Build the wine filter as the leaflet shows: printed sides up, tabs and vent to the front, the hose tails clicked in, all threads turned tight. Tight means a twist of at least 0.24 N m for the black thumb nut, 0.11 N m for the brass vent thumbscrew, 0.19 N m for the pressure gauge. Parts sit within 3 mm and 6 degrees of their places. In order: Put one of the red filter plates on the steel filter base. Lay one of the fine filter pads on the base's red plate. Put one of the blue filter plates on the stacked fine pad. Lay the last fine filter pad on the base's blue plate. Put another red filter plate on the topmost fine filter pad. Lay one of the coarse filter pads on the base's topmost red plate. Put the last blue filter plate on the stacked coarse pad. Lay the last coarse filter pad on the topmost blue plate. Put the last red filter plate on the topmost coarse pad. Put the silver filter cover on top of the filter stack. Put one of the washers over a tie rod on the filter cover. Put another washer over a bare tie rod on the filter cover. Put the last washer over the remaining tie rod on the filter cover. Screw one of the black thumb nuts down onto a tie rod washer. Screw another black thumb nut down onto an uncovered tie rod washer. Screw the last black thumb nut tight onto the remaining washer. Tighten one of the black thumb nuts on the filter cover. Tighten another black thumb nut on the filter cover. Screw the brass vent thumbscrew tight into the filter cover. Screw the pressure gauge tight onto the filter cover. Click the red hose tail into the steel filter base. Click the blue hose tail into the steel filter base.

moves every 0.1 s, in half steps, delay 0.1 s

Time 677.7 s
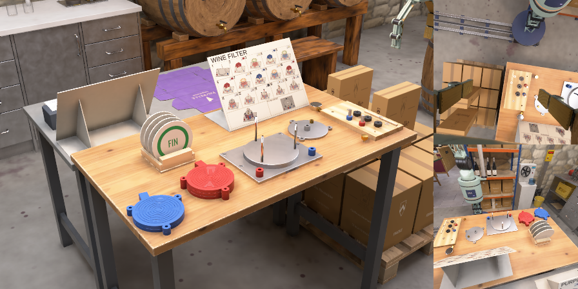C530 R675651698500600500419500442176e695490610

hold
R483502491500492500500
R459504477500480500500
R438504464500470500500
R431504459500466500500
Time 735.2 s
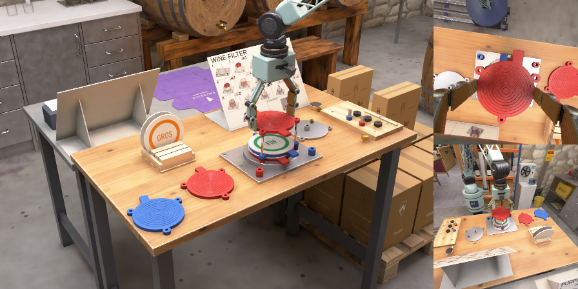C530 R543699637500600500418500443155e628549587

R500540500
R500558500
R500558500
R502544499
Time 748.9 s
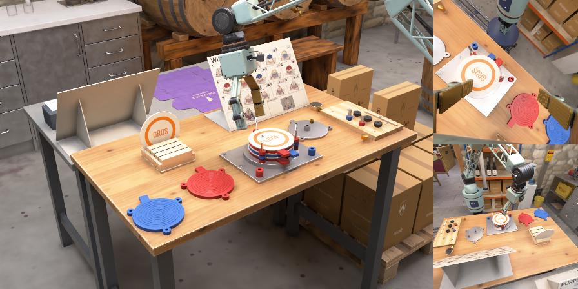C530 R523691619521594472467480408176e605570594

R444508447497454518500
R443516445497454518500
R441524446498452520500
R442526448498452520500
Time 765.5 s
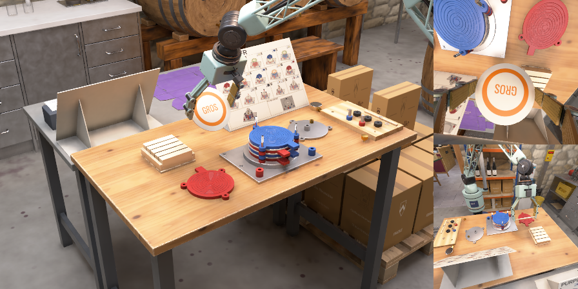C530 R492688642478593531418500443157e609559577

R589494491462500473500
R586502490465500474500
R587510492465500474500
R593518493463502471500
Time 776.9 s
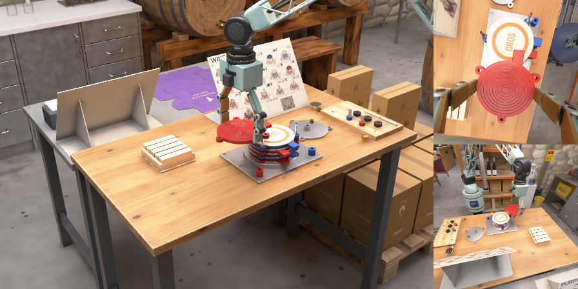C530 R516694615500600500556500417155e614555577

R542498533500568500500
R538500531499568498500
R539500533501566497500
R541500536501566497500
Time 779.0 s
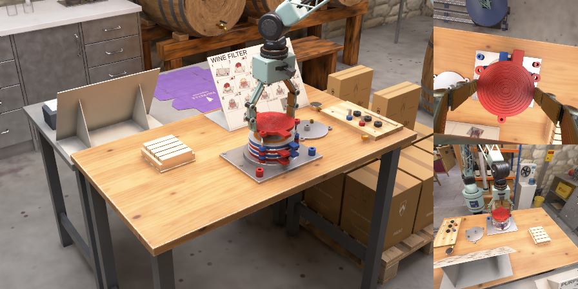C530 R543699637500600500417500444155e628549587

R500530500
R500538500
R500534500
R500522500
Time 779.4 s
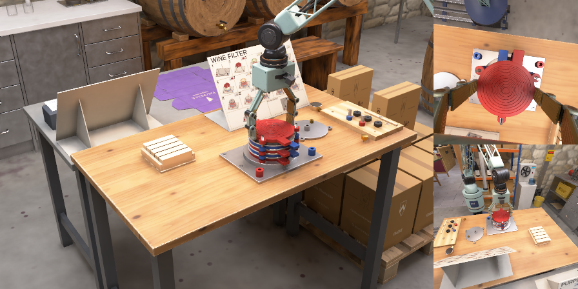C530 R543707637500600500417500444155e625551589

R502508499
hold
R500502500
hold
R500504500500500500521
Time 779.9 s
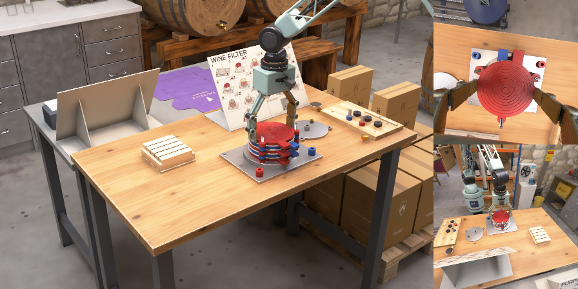C530 R543708637500600500418500443155e624552590

hold
R500502500
hold
hold
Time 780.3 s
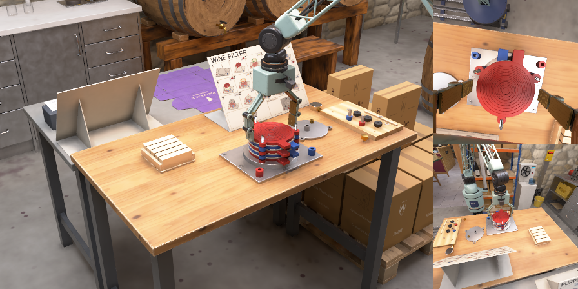C530 R543709637500600500418500443176e624552590

hold
R500468500
R501438502
R509434511500494500500
R518454524499486498500
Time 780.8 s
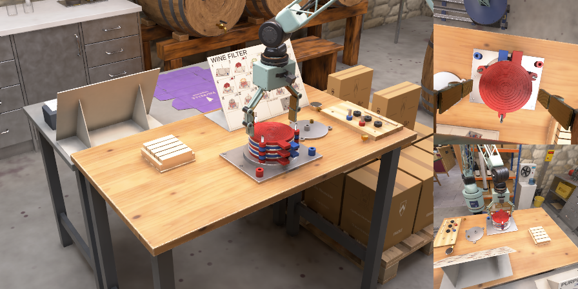C530 R543702637499600500418500443176e627550588

R534476543499474498500
R548490560499462498500
R558504573499456498500
R562504575500454500500
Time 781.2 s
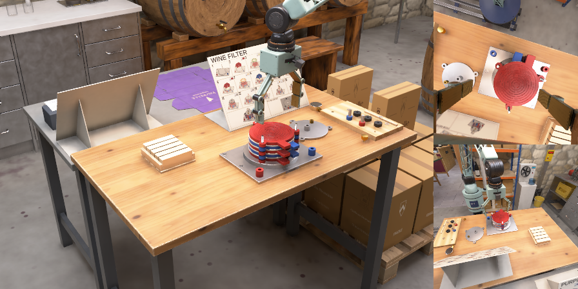C530 R550695646500600500430500428176e633547591

R563502577502454499500
R563504577502452499500
R559512575502454499500
R557518571503458498500
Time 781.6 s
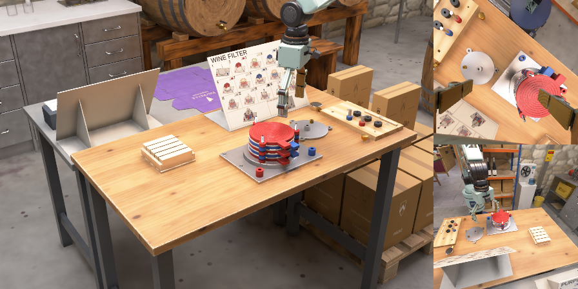C530 R564696663499600499462499408176e640547600

R550538564503464498500
R547558558503466498500
R542574554503468498500
R538576547503472498500
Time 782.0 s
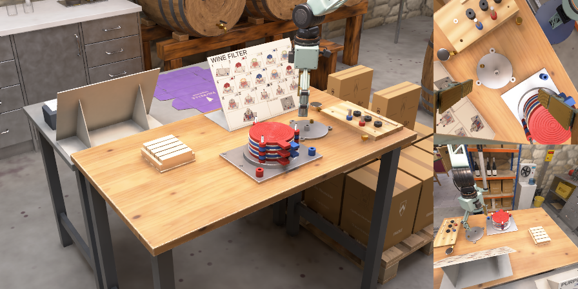C530 R576704678499600499491499400176e643550610

R532564539503478498500
R523548528504484500500
R512526516504492500500
hold
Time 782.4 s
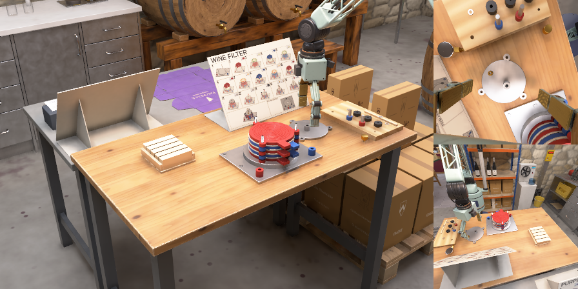C530 R583718687500600499510499401176e642557619

R499500498502500499500
hold
hold
hold
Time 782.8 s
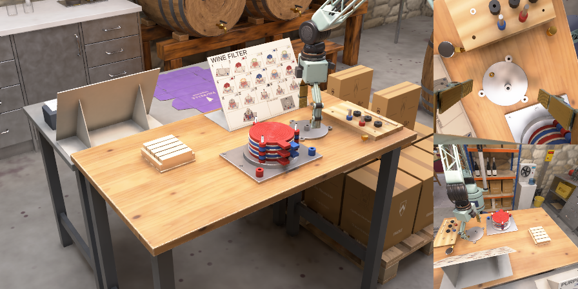C530 R583719687500600500511500401176e641557620

hold
R500500500500480500500
R500500500500458500500
R501500502500448500500
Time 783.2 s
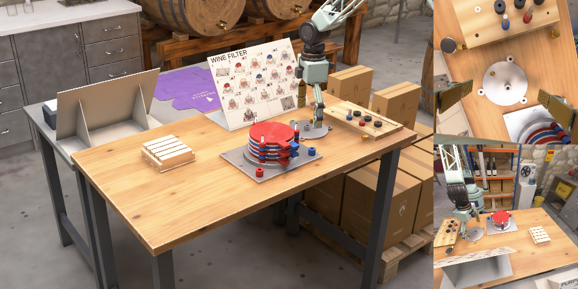C530 R583719687500600500522500402176e641557620

R501500502500442500500
R501500502500438500500
R500500500500440500500
R500500500500440500500
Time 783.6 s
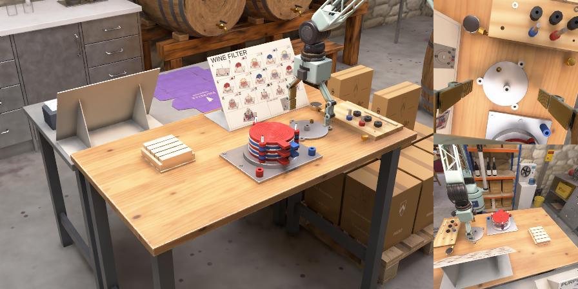C530 R583719687500600500568500427176e641557620

R501500502500442500500
R501500502500450500500
R501500502500464500500
R500500500500482500500
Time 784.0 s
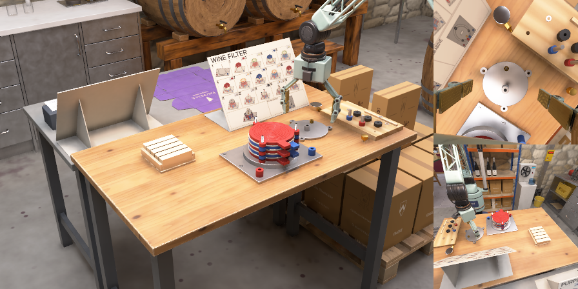C530 R584719688500600500590500455176e641557620

hold
R500500500500500500500
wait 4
R500526500
R500552500500500500496
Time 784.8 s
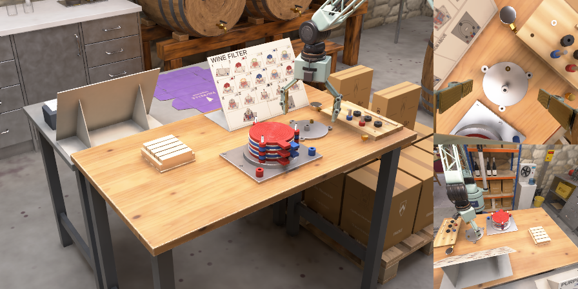C530 R584719688500600500592500460176e642557620

R498560501
R500548500
R500528500
hold
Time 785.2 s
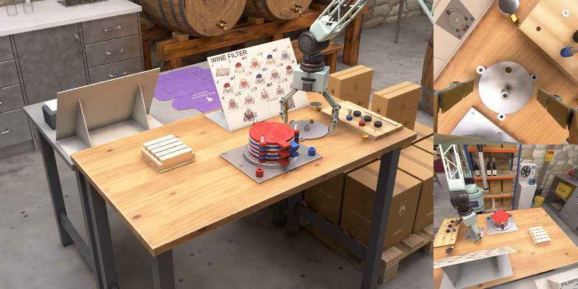C530 R584731688501600500592499460172e637563625

hold
R500500500501500502468
hold
hold
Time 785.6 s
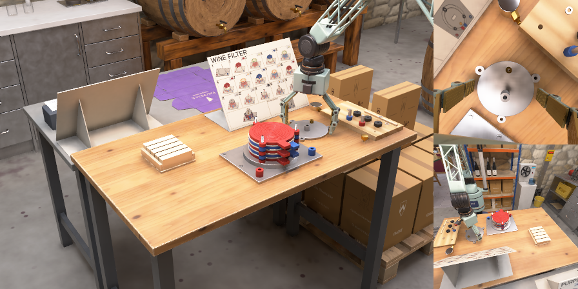C530 R583732688500600500592500460163e638563625

hold
hold
hold
R498466497
R493430492500504500500
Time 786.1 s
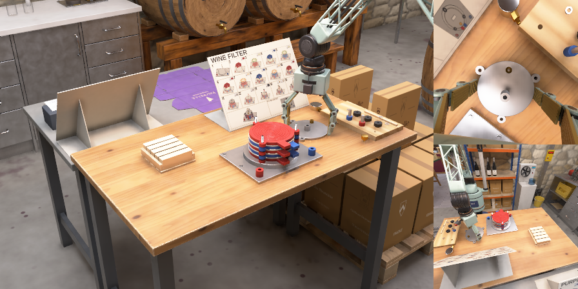C530 R584732688500600500592500460155e638563625

R485402481500522500500
R474400471499540498500
R470402464499548498500
R467406459500548500500
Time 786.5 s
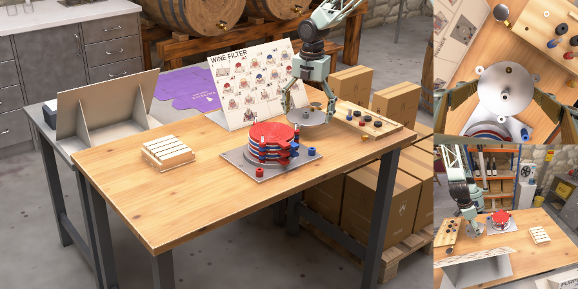C530 R580714684500600500584500445155e642554616

R463416452498554501500
R459428448498560501500
R457456449497564499500
R456480447497566499500
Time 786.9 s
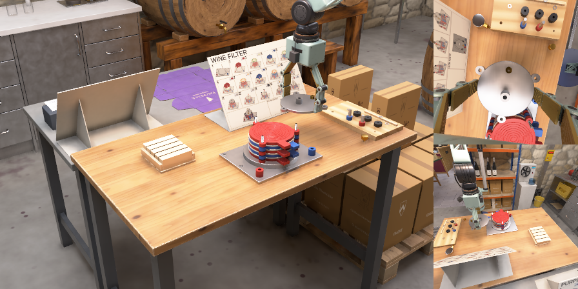C530 R572696674500600501552501415155e644547604

R453494446498564501500
R452496440499560503500
R455498441499560503500
R457500444498564501500
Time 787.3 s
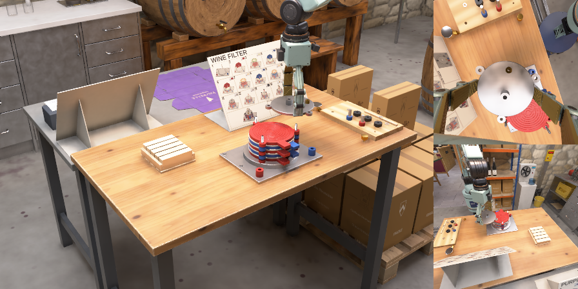C530 R562694661501600501504501400155e639546597

R458500446498566501500
R454500443497566502500
R456500442499566503500
R458500446499564503500
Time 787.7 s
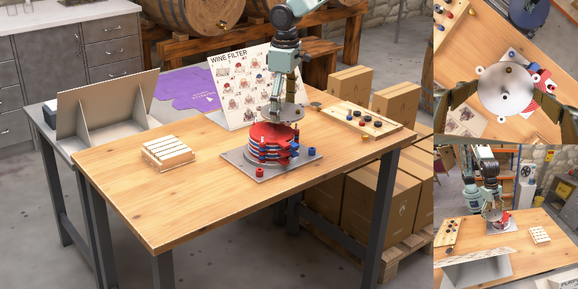C530 R552694649501600501453501412155e634547592

R463500452498556501500
R469500462498544501500
R483500478498524501500
R496496493499508503500
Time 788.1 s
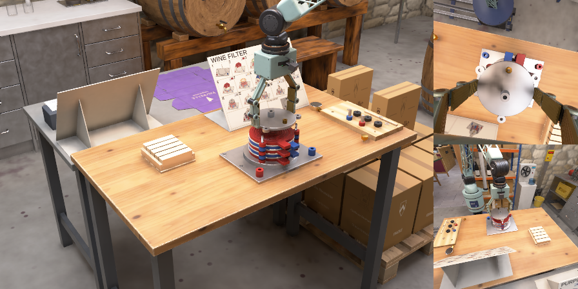C530 R544695638501600501420501440155e629548587

hold
hold
R500498500
R500498500499500498500
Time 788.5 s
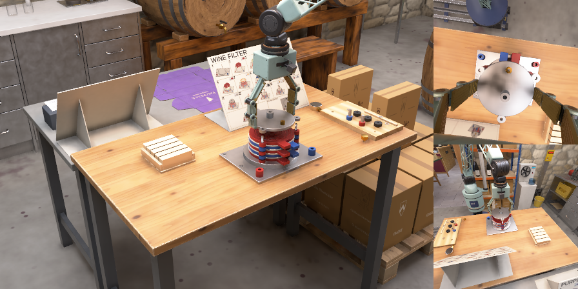C530 R543695637500600500418500443155e630547586

hold
hold
R500510500
R502524499
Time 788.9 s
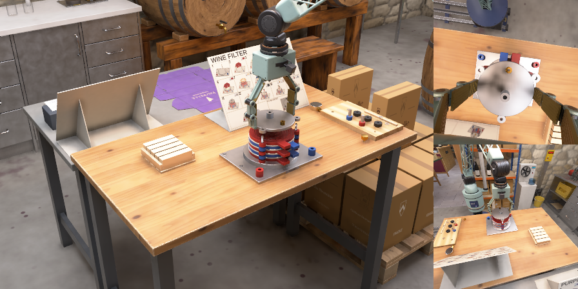C530 R543696637500600500418500443155e629548587

R502532499
R500528500
R499526498
R500522500
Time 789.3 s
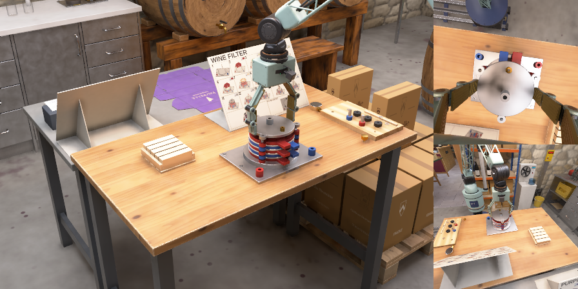C530 R543702637500600500418500443155e626550588

R500510500
hold
hold
R502504499500500500521
hold
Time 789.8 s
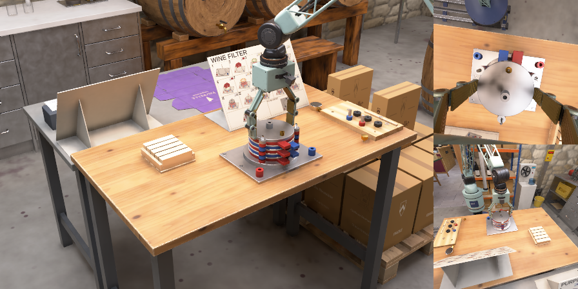C530 R543705637500600500418500443155e625551589

hold
hold
R500500500
hold
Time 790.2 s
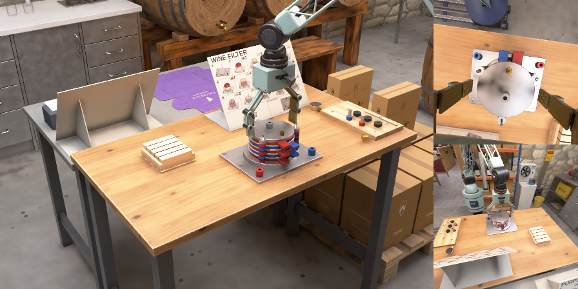C530 R543706637500600500418500443176e625551589

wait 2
R507476505500502500500
R518456511500508500487
R541452523501532502500
R559466535500554500480
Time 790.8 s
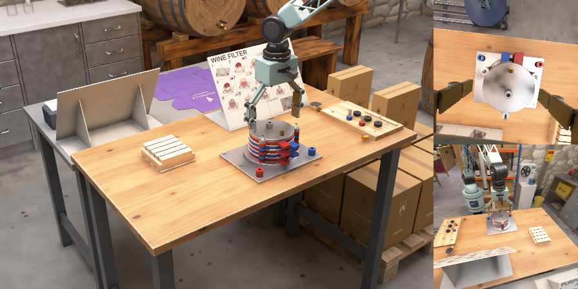C530 R546699639500600500414500448176e628549588

R565474537497554499500
R561482534499546498485
R564492535501544497500
R567498537501546497488
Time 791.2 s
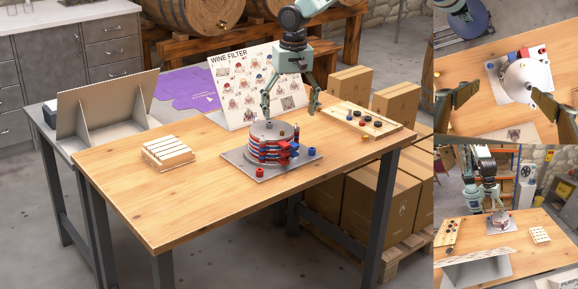C530 R560694647499600500401499486147e639543590

R569506541499552498500
R569510541499560498485
R579514545501566497500
R585516548501568497484
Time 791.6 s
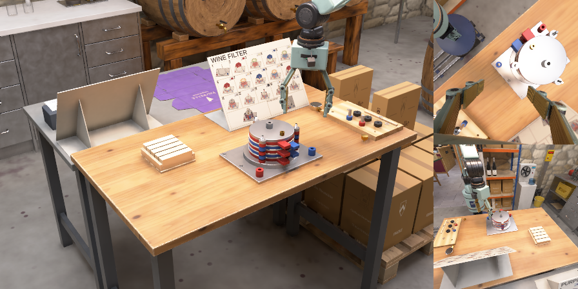C530 R578696657499600499407499536123e649540595

R588514549501568497500
R588514549501568497484
R586514550502566496500
R589516551502566496484
